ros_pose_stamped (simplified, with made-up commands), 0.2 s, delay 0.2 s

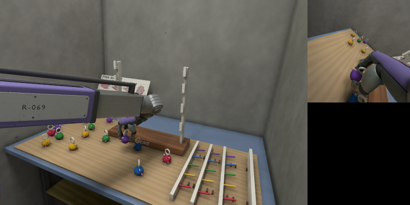R 645 -22 90, 4 12 -99, -7 99 11, 31, tips 14 23 122, 24 69 123, 6 68 123, -8 29 64, -17 31 56. Base. Camera 18 -506 515, 84 46 -30, 49 -87 4
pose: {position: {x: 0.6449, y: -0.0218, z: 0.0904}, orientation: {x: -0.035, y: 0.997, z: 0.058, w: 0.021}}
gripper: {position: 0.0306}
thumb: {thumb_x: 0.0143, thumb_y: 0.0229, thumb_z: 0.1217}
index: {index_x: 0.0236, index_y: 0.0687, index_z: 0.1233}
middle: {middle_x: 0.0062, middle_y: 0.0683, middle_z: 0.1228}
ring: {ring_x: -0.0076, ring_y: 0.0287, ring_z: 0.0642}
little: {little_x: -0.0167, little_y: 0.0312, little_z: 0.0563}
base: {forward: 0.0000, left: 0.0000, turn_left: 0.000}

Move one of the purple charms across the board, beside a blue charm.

pose: {position: {x: 0.6530, y: -0.0999, z: 0.0631}, orientation: {x: -0.135, y: 0.991, z: 0.016, w: -0.011}}
gripper: {position: 0.0162}
thumb: {thumb_x: 0.0160, thumb_y: 0.0360, thumb_z: 0.1185}
index: {index_x: 0.0227, index_y: 0.0615, index_z: 0.1221}
middle: {middle_x: 0.0059, middle_y: 0.0619, middle_z: 0.1209}
ring: {ring_x: -0.0077, ring_y: 0.0290, ring_z: 0.0630}
little: {little_x: -0.0163, little_y: 0.0312, little_z: 0.0570}
base: {forward: 0.0000, left: -0.0001, turn_left: 0.000}
